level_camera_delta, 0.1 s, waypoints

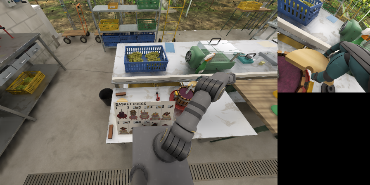R 486 586 503, -28 96 2, 10 0 99, 33, tips 13 9 104, 13 71 105, 5 38 53. Base. Camera 807, 0 82 58, 100 0 0

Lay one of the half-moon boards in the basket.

R460508509500501500486t501520497i501481498m500500500 B500500500
